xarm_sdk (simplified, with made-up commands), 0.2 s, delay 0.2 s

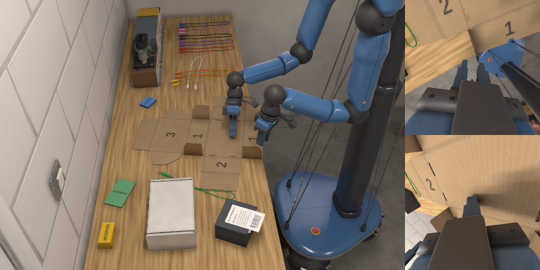R 488 47 881, 11 52 -85, -18 -83 -53, 0. L 397 211 987, 12 -9 -99, -67 -74 -1, 23. Base. Camera 650 1352 2056, -2 -75 -67, -100 7 -5
right.set_servo_cartesian([488.3, 46.9, 880.9, -147.9, 0.0, -12.2])
right.set_gripper_position(0)
left.set_servo_cartesian([396.6, 211.0, 987.0, -179.3, -8.7, -42.1])
left.set_gripper_position(211)
base.move(0.0, 0.0, 0.0)

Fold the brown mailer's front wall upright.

right.set_servo_cartesian([518.9, 39.4, 884.5, -148.0, -0.2, -12.2])
left.set_servo_cartesian([365.1, 152.9, 943.7, -161.2, -7.7, -76.4])
left.set_gripper_position(378)
base.move(-0.1, -0.1, 0.0)
